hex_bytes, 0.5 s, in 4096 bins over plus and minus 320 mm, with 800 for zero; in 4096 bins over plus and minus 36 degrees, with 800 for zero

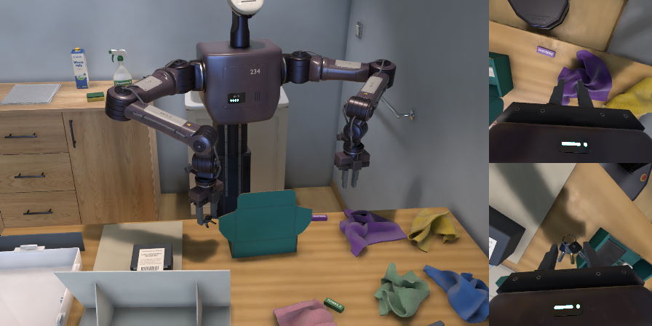R -115 943 1370, 0 100 0, 67 0 74, 49. L 374 904 1522, 0 100 -1, 97 0 26, 24. Base. Camera 1067, 0 48 88, 100 -1 0

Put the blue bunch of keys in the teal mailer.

634A928237FE7F26A4A3A7FF805802800800800C72800800800
